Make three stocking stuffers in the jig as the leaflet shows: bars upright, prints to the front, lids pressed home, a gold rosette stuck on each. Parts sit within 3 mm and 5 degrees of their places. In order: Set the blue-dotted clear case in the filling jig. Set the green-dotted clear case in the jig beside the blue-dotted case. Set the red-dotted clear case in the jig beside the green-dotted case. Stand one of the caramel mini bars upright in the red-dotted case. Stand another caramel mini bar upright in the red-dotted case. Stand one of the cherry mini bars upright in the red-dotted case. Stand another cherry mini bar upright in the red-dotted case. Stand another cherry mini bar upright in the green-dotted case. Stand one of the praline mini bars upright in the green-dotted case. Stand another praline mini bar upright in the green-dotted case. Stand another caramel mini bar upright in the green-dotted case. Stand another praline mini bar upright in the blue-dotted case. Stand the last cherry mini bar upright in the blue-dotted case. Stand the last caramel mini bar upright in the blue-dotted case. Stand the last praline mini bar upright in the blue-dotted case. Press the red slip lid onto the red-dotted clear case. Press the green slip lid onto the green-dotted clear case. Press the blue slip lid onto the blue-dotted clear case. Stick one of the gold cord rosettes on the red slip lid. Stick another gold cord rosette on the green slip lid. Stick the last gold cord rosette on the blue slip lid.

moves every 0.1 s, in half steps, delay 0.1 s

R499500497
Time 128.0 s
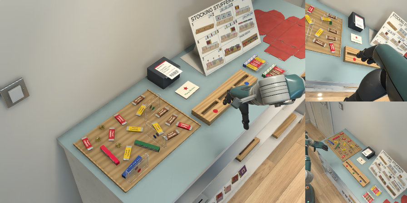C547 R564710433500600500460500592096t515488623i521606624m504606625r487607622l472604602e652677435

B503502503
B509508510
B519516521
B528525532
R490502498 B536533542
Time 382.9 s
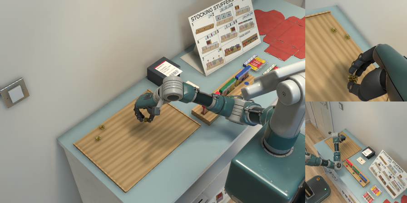C547 R490756470499600499410499544015t514530624i524560626m506562625r490541557l478541552e580751472

R620496555501534498500r500502499l500501499
R622496554501528498500
R622496556499524497500
R622494556499518497500
R622494556501512498500
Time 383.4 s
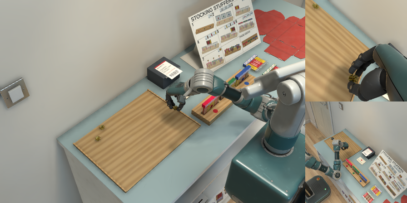C547 R520755485499600499424500565015t514530624i524560626m506562625r490543556l478542551e606751475

R622492554501508498500
R621490554
R611490552
R596494545
R565514530
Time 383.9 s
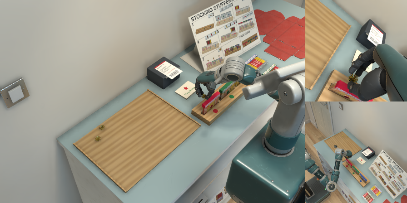C547 R550753499499600499428500569015t514530624i524560626m506562625r490543556l478542551e639741473

R535530515
R512528503
R503510499
hold
hold
R499504497502502501500
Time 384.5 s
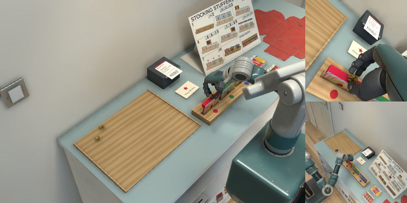C547 R557758502500600499428500569015t514530624i524560626m506562625r490543556l478542551e649739467

R499510497
R498512495
R499508497
R499508497
R499506497
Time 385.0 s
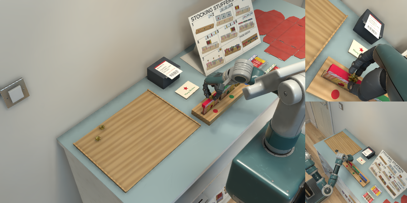C547 R556760502499600500428500570015t514530624i524560626m506562625r490543556l478542551e650740466

R499506497
Rt503513497i498492497
hold
hold
Rt501507498i499496499m500497499
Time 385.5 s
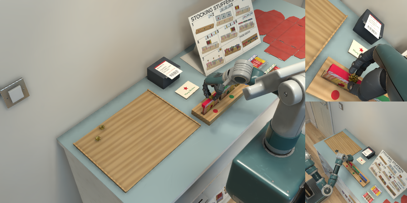C547 R556760502499600500428499570015t514530624i524559625m506562625r490543556l478542551e650740466

Rt500501500i501500500m500500501
Rt500499500i500501500m500501500
Rt500499500i500502500m500502500
Rt500498500i500502500m500502500
Rt500498500i500503500m500503500
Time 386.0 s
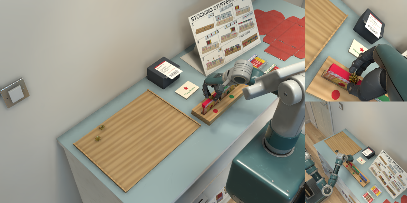C547 R556761502499600500428499570020t514528624i524561626m506564625r490543556l478542551e650741466

Rt501494500i500510500m500507500r500498503l500498503
Ri500508500m500505500r500497504l500499503
Rt501497500r500498506l501498506
Rt500501500m500501500l501500504
R500488496t500501500l500500503
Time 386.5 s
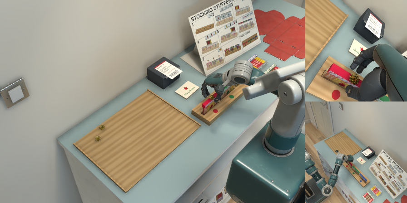C547 R556761502499600500428500570033t515522624i524570626m506570625r490540561l478540555e650741466

R496468494500498500500r500500502l500500502
R477454488505494504500r500500502
R444456478511488511500r500500502
R410472466514484517500r500500502l500500501
R389486459517482520500
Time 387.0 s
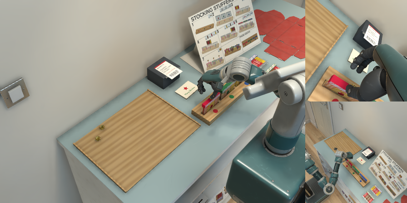C547 R549753500495600504425493565032t515523624i524570626m506570625r490540565l478540558e646739469

R380500455518480523500
R380506455517480522500l501499501
R378510454513480521500
R377510456510480517500
R375512456507480514500
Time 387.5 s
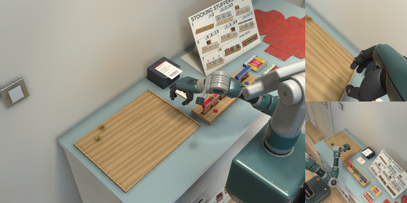C547 R518753490476596514418472550032t515523624i524570626m506570625r490540566l479539560e626752471

R375512457505480509500
R375512457503478503500
R374512459500478500500
R374512459498480495500
R373514461496480490500
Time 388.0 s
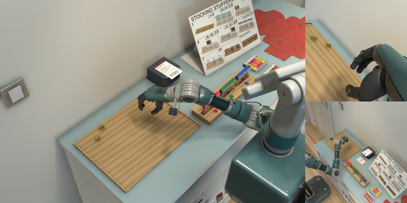C547 R486756479470595512412467533032t515523624i524570626m506570625r490540566l479539560e598758469

R371512460494480484500
R371512460493480480500
R371514460493480475500
R373520461494482473500
R382532465494482473500
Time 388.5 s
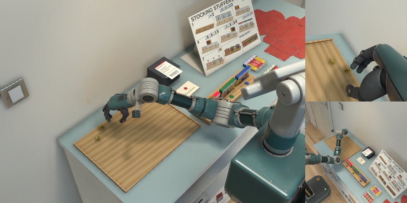C547 R457759470483598504404482519032t515523624i524570626m506570625r490540566l479539560e565748466

R399550466497484477500e391426456
R431560477498488484500e428440469
R470560489499494493500e468468488
R496546500e494492499
R504526502
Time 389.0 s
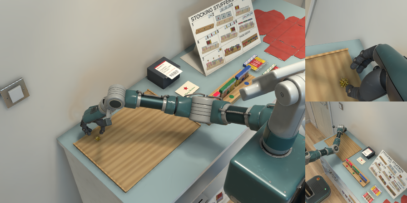C547 R436772463500600500400500507032t515523624i524570626m506570625r490540566l479539560e542732458

hold
hold
hold
hold
Re496506490
hold
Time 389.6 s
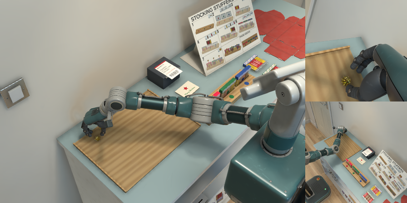C547 R436774464500600500400500508032t515523624i524570626m506570625r490540566l479539560e543733458

hold
hold
R503508497500498500500
R504518495
R504528495e502498505
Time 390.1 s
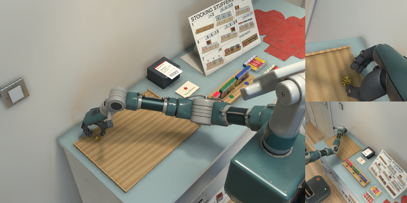C547 R437775464500600500400500507032t515523624i524570626m506570625r490540566l479539560e543734457

R502528496e501492509
R502522501e499490508
R503514499e497494503
Re498494504
R502500496
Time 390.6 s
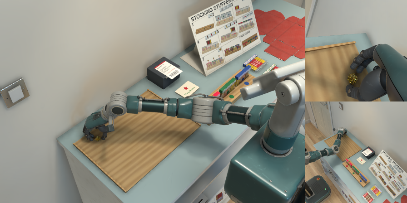C547 R437780463500600500400500507032t515523624i524570626m506570625r490540566l479539560e544734459

hold
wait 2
Rt500502500i500496500m500498500
R501500498t500505500i500494500m500495500
Ri500494500
Rt500504500i500494500m500495500
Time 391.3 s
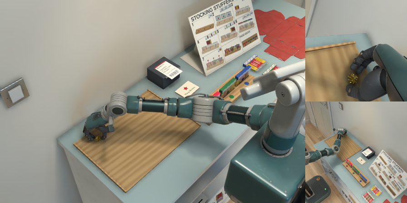C547 R437780463500600500400500507028t515525624i524567626m506568625r490540566l479539560e544733459

Rt500504500i500494500m500495500
Rt500504500i500494500m500495500
Rt500499500i499498499m500495500
Rt500503499i499497499m500499499
Rt501509497i499495498m500498498r500500499l500500498
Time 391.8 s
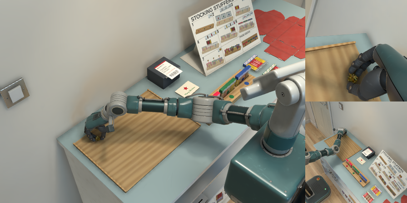C547 R437780463499600500400500507018t515528625i524561626m506562626r490540566l479539560e544733459

Rt501515496i499493498m500496498r500500497
R502496496t502515496m500494498l501500497
R502476496i498492498r500500497
R504454500r500500497l501501497
R517426505500504500500
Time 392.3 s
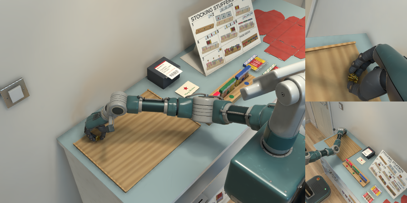C547 R437779463500600500400500507015t515530624i524560626m506562625r490540563l479539557e544733459

R537414511501508498500i499492497r500500497l500500498
R569418527500514500500l500500498
R598436540500516500500r500501497l500500498
R618458550500518500500
R622472550499516497500r500501498l500501498
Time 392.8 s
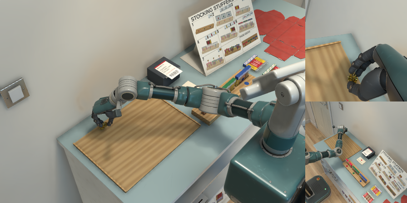C547 R449761469499600500401499515015t515530624i524560626m506562625r490540559l479540553e554732470

R624484551499516497500
R625490549499516497500e611510545
R627496550499516497500r499501499l500501499
R626496552499516497500
R626496552501516498500
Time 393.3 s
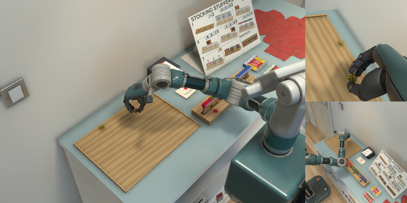C547 R480756482499600500404499529015t515530624i524560626m506562625r490541557l478541551e582735483

R626496552501516498500
R626498552498516499500
R626496552498518499500
R626496552501518498500
R624494551501516498500
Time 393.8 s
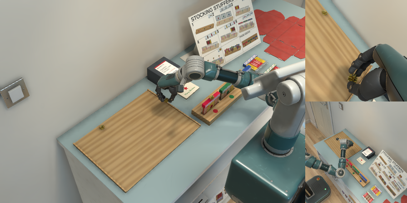C547 R512756496499600500409499542015t515530624i524560626m506562625r490542556l478542551e613733486

R623494548499516497500e628436485
R622492550500518500500
R624492551500518500500
R624494551500518500500
R624492551500518500500
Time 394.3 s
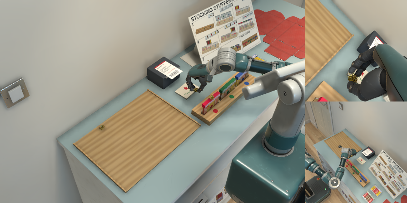C547 R543754509499600500417499556015t515530624i524560626m506562625r490542556l478542551e645717482

R620492549501516498500
R615490547501516498500
R602496541500514500500
R573512529500512500500
R539530515
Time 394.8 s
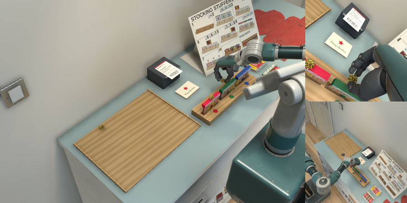C547 R572753522500600500426500567015t515530624i524560626m506562625r490542556l478542551e662681470

R516526504
R504512500
hold
hold
hold
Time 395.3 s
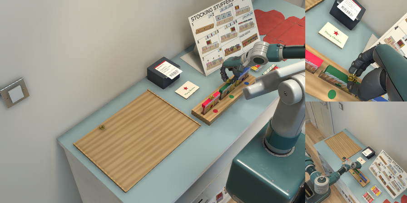C547 R577757525500600500427500569015t515530624i524560626m506562625r490542556l478542551e662678469

hold
R497506497
R496510494499502502500
R496512494
R498508495
R500508496
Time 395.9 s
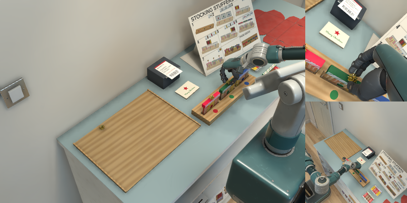C547 R577759524499600500428500569015t515530624i524560626m506562625r490542556l478542551e662679469

R500506496
R499504497
hold
hold
hold
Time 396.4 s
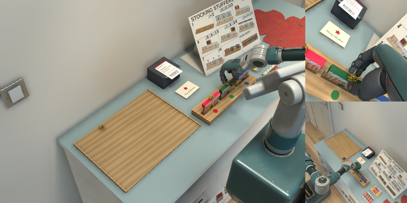C547 R577760524499600500428499569015t515530624i524560625m506562625r490542556l478542551e662680470

Rt501507499i499496499m500497499r500501500
Rt500500501i500499500m500499500r500500499
Rt500499500i500501500m500501500r500499500
Rt500499499i500502500m500502500r500499500
Rt500499499i500503500m500503500
Rt500498500i500503500m500503500r500501500
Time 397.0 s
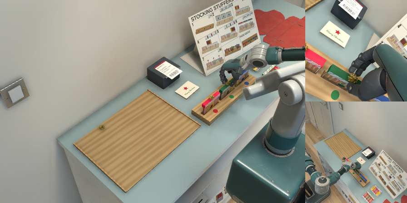C547 R577760524499600500428500569019t515528624i525561626m506563625r490541556l478542551e662680470

Rt500494500i500509500m500507500r500499502l501498502
Rr500499506l501498505
Rt500497500i499505500r500499505l500499504
Rl500499503
R498486495500498500500r500501504l500500502
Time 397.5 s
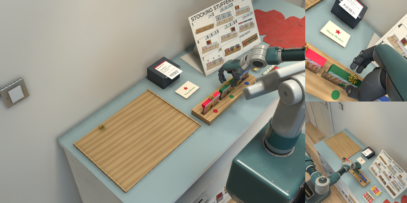C547 R577761524499600500428500569033t514522624i524570626m506570625r490540561l479540555e662680470

R493466495500496500500
R472454488501490498500l501500502
R436458477501484498500r500500502
R400472464500478500500l500500502
R378488459500474500500r500499501l500500502
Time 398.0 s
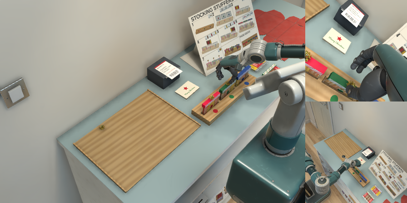C547 R571753522500600500424500565033t514522624i524570626m506571625r490541565l479539558e661683471

R370498458500474500500e421672553
R368504457500474500500e395654547
R367504454502474501500e383616539
R369510451500474500500e378592531
R370508453500472500500
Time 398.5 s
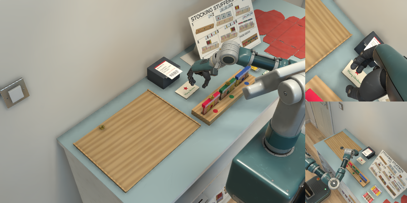C547 R540753512500600499411500546033t514522624i524570626m506571625r490540566l479539559e640720483

R369508455500472500500
R369508455502472501500
R369510455502472501500
R372510454501472503500
R371510456501474503500
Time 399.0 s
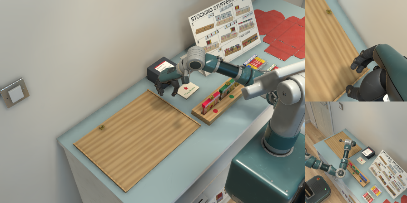C547 R506755501500600500403500523033t514522624i524570626m506571625r490540566l479539559e607733487

R371508456501474503500
R371508456500474500500
R371510456500474500500
R371510456501474503500
R371514456501474503500
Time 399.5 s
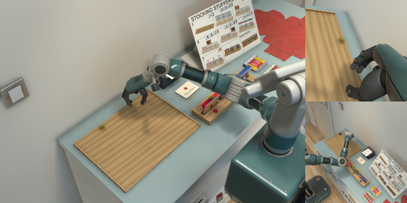C547 R474758490501600499400501500033t514522624i524570626m506571625r490540566l479539559e575733482

R371516456501474503500
R384526461501476503500
R407536469501480503500
R431546477499484502500
R459552485501490503500e441462451
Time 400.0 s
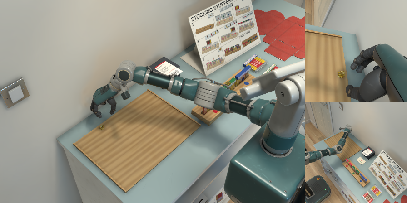C547 R444763480500600499403500478033t514523624i524570626m506571625r490540566l479539559e545723467

R483554493501494503500e466478468
R501536503
R504516500
hold
hold
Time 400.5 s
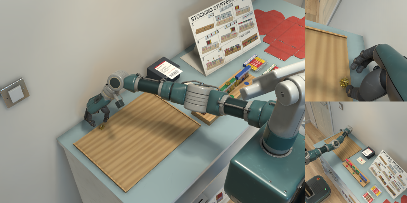C547 R438773479500600500404500472033t514523624i524570626m506571625r490540566l479539559e537719460

hold
hold
hold
R506498496
hold
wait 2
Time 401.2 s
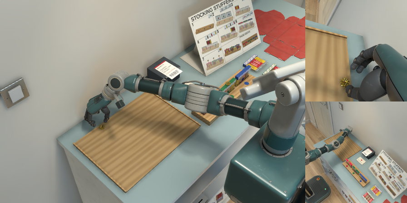C547 R438773479499600499404499472033t514523624i524570626m506571625r490540566l479539559e538720460

R502498496
hold
Re490502487
hold
Re490508483
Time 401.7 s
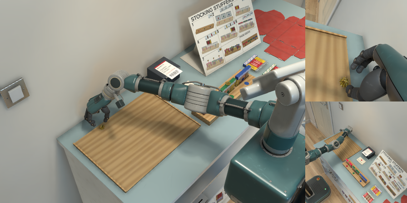C547 R438773479499600499404499472033t514523624i524570626m506571625r490540566l479539559e538720460

hold
hold
hold
hold
R508506497
R514518497503500499500
